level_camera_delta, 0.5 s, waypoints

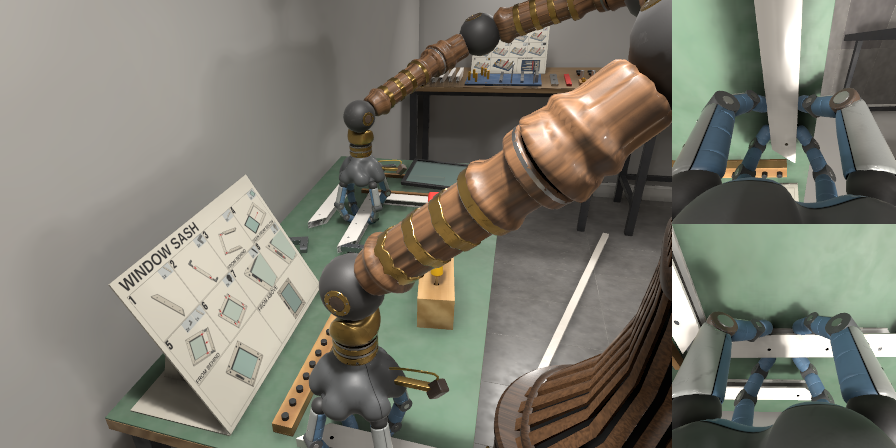R 40 636 1273, 0 100 0, -89 0 -46, 52, tips 0 -36 177, 33 -3 177, -3 36 177, -35 4 177. L -1 635 513, 0 100 0, 42 0 -91, 52, tips 0 36 178, 36 -3 178, 2 -35 178, -36 2 177. Base. Camera 653, -3 46 89, 100 6 0

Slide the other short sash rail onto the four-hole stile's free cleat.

R500500500500500500485t500511496i484507493m505485494r517492493 L502457506500500500483t500488495i479507491m496520492r517495493 B500500500
